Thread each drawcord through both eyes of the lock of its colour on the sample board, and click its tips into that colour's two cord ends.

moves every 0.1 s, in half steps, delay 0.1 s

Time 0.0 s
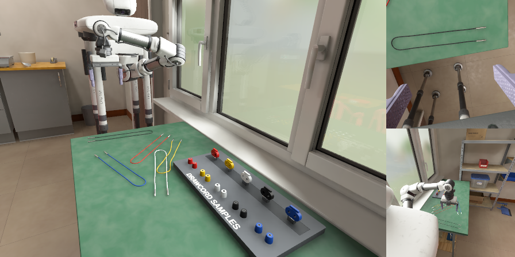C522 R402556505500600500415499447110e477524548

hold
R500496500
R500484500e500484500
R500468500e500466500
R500452500e500454500
R500444500e497452499
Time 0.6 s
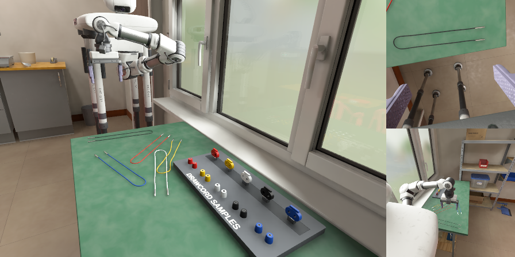C522 R402551505500600500415500447110e477520548

R500450500e497456499
R500462500e500460500
R500464500e500460500
R500460500e500460500
R500460500e500460500
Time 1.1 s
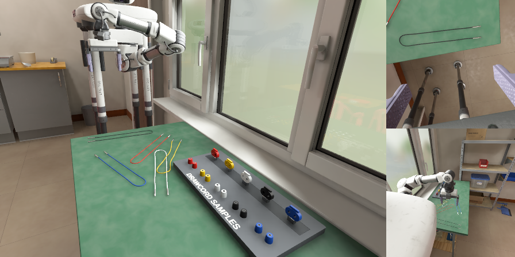C522 R402539505500600500415499447110e477509548

R500460500e500460500
R500466500e502462499
R500478500e503470501
R500492500
hold
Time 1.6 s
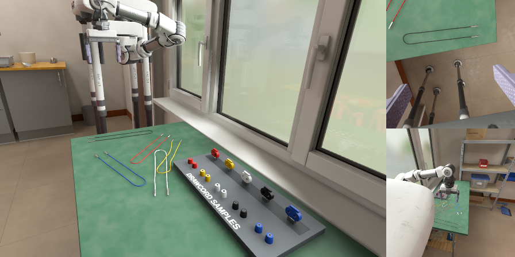C522 R402531505500600500415500447110e477499548

hold
hold
hold
hold
B500498501
B500496503
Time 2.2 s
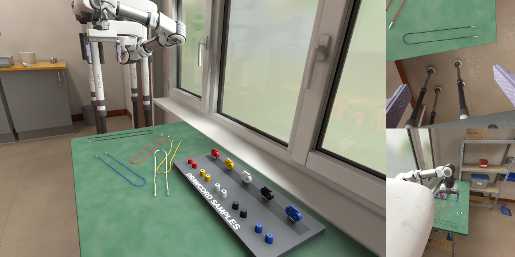C522 R402531505500600500415499447110e477499548

B500494505
B500492507
B500490508
B501488510
B501486511
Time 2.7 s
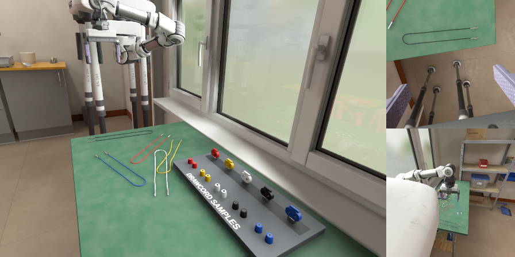C522 R401531503500600500416499445110e476499548

B501484513
B500483515
B501481516
B501478518
B501476519
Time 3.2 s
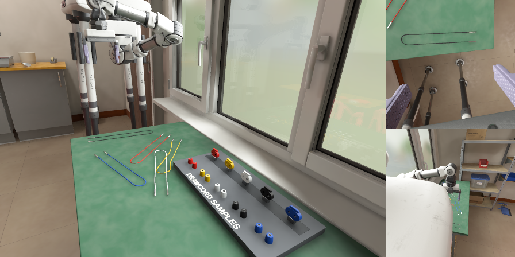C522 R401531500500600500419499441110e474499548

B501475521
B501473522
B501471524
B502470525
B502468526
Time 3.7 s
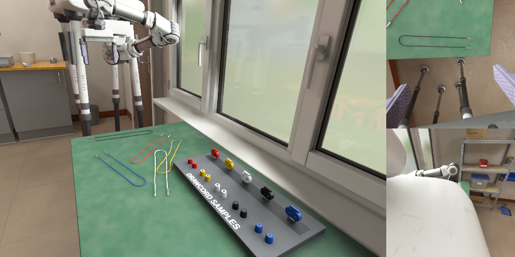C522 R401531494500600500425499434110e468499549

B502467527
B501465529
B502464530
B502462531
B502461532
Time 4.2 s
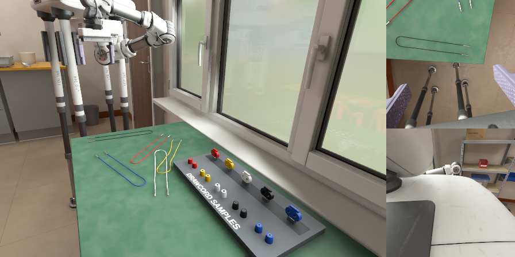C522 R401531488500600500432499427110e464499549

B502460533
B502459534
B503458535
B503457536
B503456536
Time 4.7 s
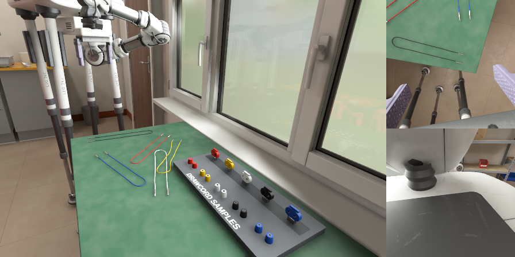C522 R403531480500600499441499419110e457499548

B502455537
B502454538
B503454538
B503453538
B503453539
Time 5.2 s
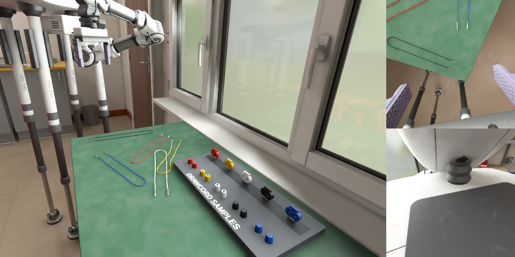C522 R405531471500600499453499412110e450499546

B503452539
B503452539
B503452540
B503452540
B503452540
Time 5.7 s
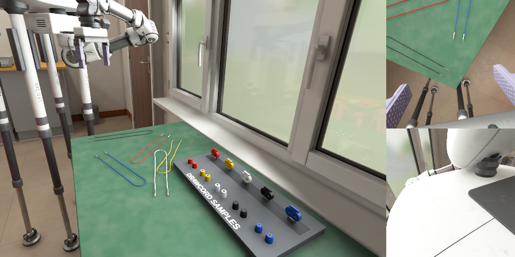C522 R409531462500600499466499406110e443499543

B503452539
B503452539
B503452539
B503453539
B503454539
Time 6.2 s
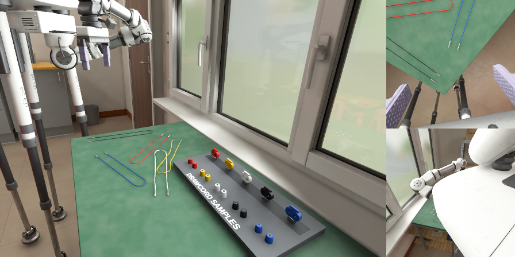C522 R414531454500600499480499402110e436499539

B503454538
B502454538
B502455537
B503456536
B503457536
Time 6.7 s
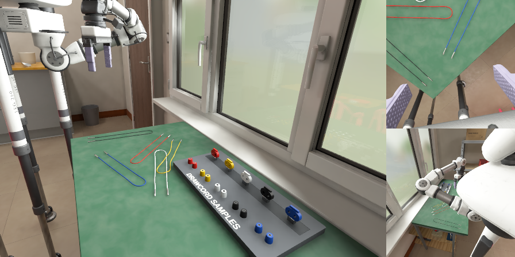C522 R421531447500600499495499400110e429499534

B502458535
B502459534
B502460533
B502461532
B502462531
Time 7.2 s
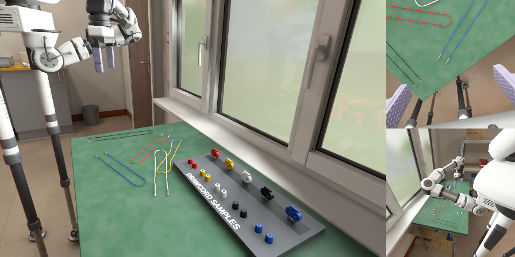C522 R427531442500600499507499400110e425499530

B502463530
B502465529
B502466528
B502468527
B501470525
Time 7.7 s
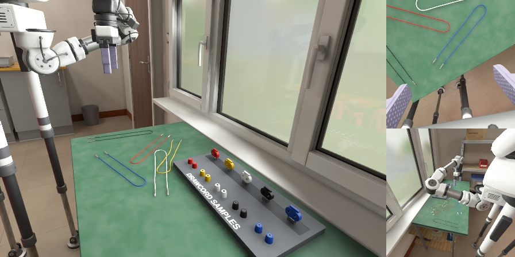C522 R433531438500600499517499402110e421499525

B501471523
B501473522
B501475521
B501476520
B501478518
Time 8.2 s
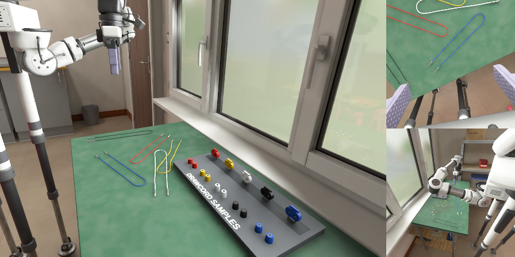C522 R437531436500600500525499403110e419499521

B501480516
B501482515
B501484513
B501486512
B500488510
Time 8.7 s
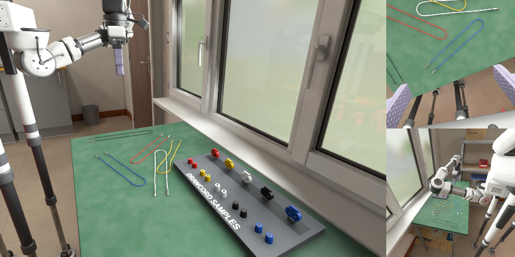C522 R441531434500600500531499405110e417499518

B500490508
B500492506
B500494505
B500496504
hold
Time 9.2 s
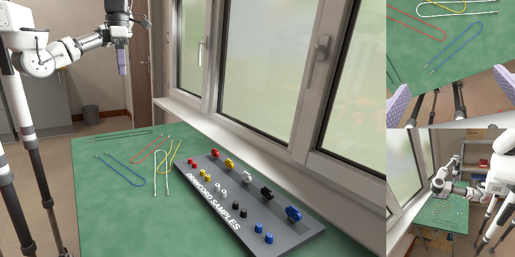C522 R442531434500600500533500406110e417499517

B500498501
B501495501
B501490502
B501486503
B501482505
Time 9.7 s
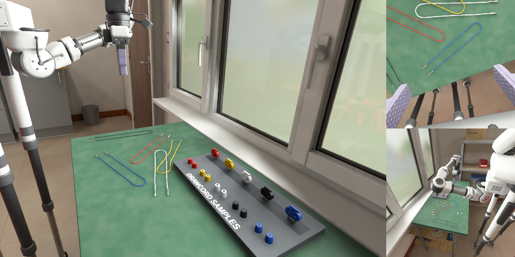C522 R444531432500600499534499406110e417499515

B502478507
B503474508
B503470508
B503467508
B503464509
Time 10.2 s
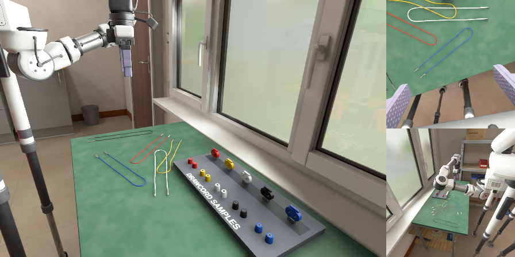C522 R449531424500600499536499407110e420499507

B504462511
B504459512
B504458512
B504456512
B505455512
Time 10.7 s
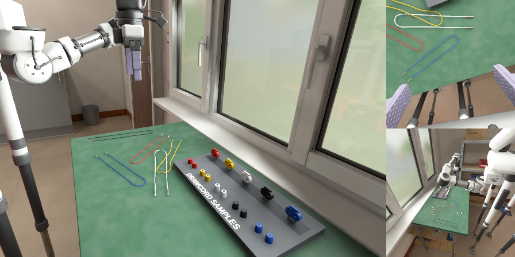C522 R458531410500600500540499408110e426499493

B505455512
B505455512
B504455512
B504456512
B504457512
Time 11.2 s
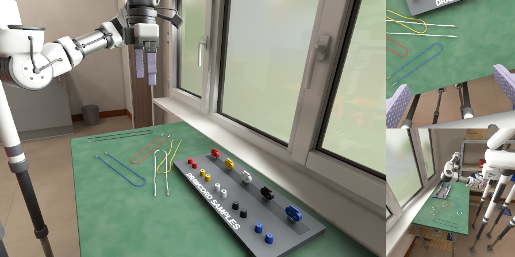C522 R470531396500600500544499410110e434499477

B504459512
B504461511
B504464510
B503466509
B503469508
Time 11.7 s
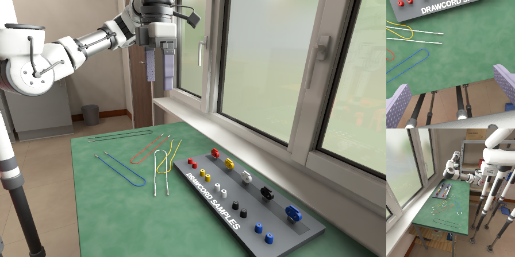C522 R480531383500600500548500412110e441499463

B503472507
B502476507
B502481506
B501485504
B501489503
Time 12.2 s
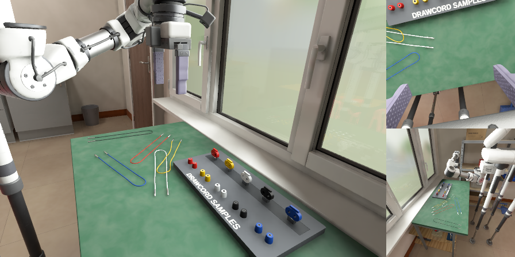C522 R487531376500600500550500413110e446499454

B500493502
hold
hold
hold
hold
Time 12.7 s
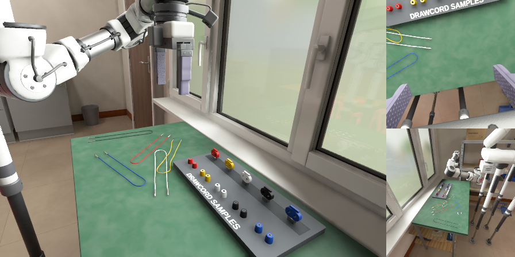C522 R488531375500600500550499414110e447499452

hold
hold
R499502498498500501500
R497504492497500502500e498500501
R493508483492502506500e499496498
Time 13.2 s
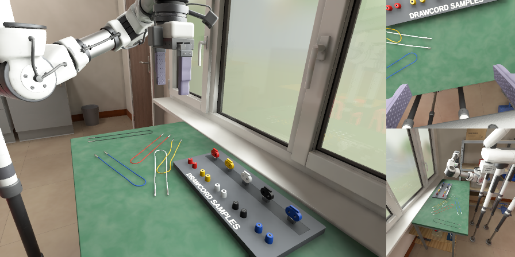C522 R488531374500600499550499414110e447499452

R488510475487502509500e497498502
R483512468482502510500e493500504
R480514460477502513500e492498503
R477514452474502515500e491496504
R477512445468500517500e491498504
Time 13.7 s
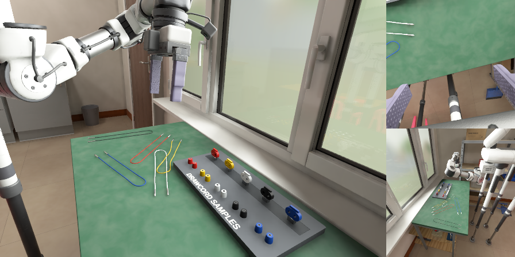C522 R484534366491598484549490413110e446498452

R476506439465496519500e490500507
R477502434460492523500e488500508
R479494430455488523500e486498507
R487488427452482523500e482500510
R497480427451476524500e485498506
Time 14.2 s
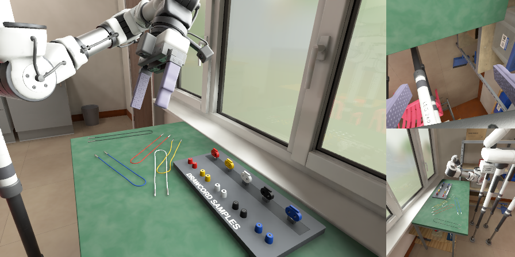C522 R478534347476581446560469426110e443497454

R512472432450470526500e484498508
R529468437450462526500e482498510
R549466447452452525500e480500509
R572470463455444526500e478500510
R592478483458436526500e477496509
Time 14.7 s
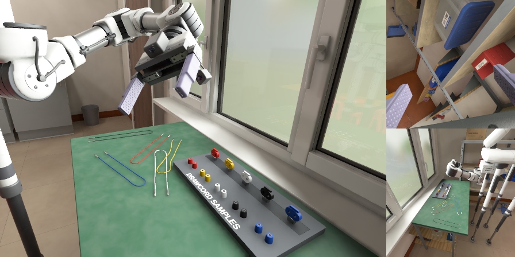C522 R485527333485549414585462464110e439496455

R611492507463430527500e477496509
R622512533470424530500e477498509
R631534561478418532500e475500512
R631556593486412533500e475500510
R622578623491410537500
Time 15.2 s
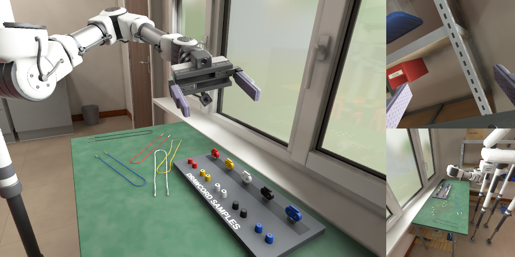C522 R516530340537526411593485534110e434495457

R602602646499408542500e475502510
R572624666506410544500e474500508
R533642681513414551500e475496505
R499646687515416555500e476500507
R466640685515418558500e477506509
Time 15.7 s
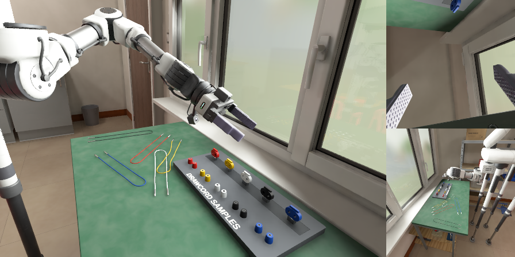C522 R535560382576552461540511591110e427496459

R449620677509418557500e476518514
R443590662499416552500e475530517
R443560637489418544500e473548521
R445534612484422537500e469552521
R447518589481426532500e470558520
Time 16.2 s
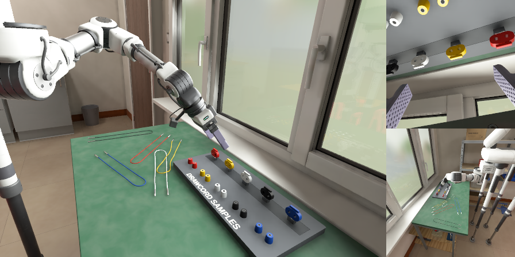C522 R522585423554584509463514592110e420502463

R445510571480432528500e472562516
R442504557480440528500e473556514
R441502545480448528500e475550510
R441500535481454525500e476548507
R445500525481460522500e475542505
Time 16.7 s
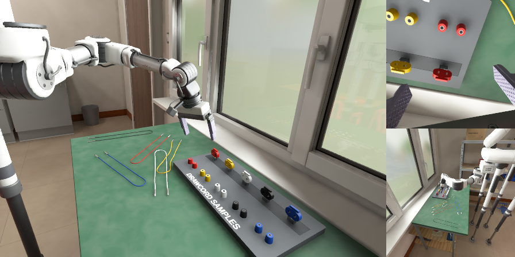C522 R506587439523596513418512556110e411517468

R449496518483466521500e476534504
R456496513485472520500e481534503
R463496510487478516500e486528505
R470496506492484513500e489520502
R476496504494490509500e493512500
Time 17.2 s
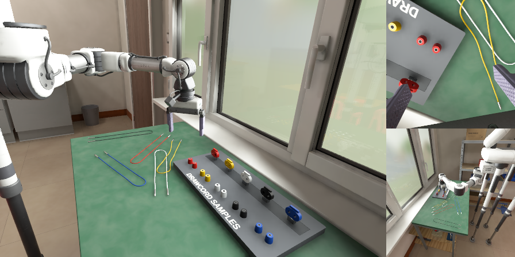C522 R494586443504600502405503531110e406526469

R485498503495494506500e497508499
R494498502498496504500e500504500
hold
hold
hold
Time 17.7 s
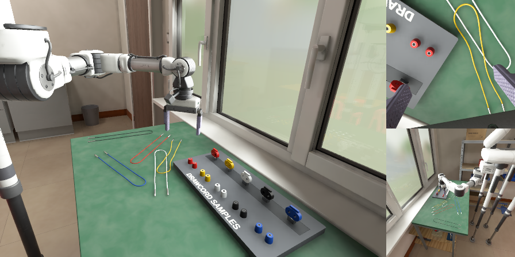C522 R491585443500600500404500526110e404528469

R496510537500498500500
R492520578500496500500
R489528609500494500500e466514499
R488532622500494500460e470512499
R488538622500494500460e484514498
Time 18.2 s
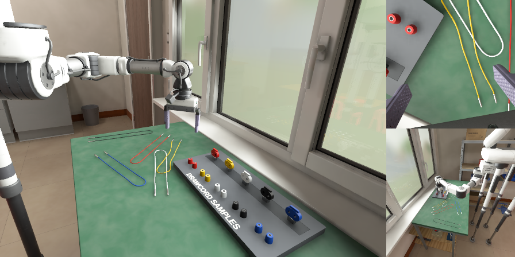C522 R490589460500600500403500524110e400531469

R488544614500494500460e492522498
R491548600e499522498
R492554585502496499500e502522499
R493556568502496499460
R494554552502498499462
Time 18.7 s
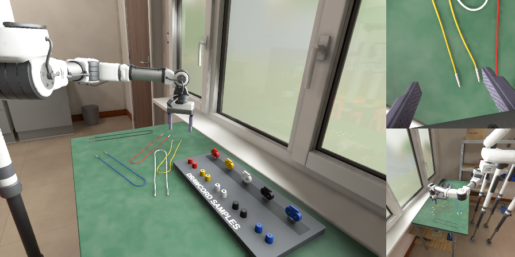C522 R487602487500600499402500519074e398536468

R499534530
hold
hold
hold
R499520496500496500500
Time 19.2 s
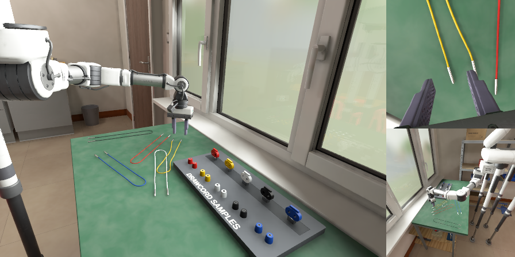C522 R486608492500600500402500519043e399540468

R499542488500492500470
R501548487501492502500
R502538492
R501528494500498500500
R501522497e501508497
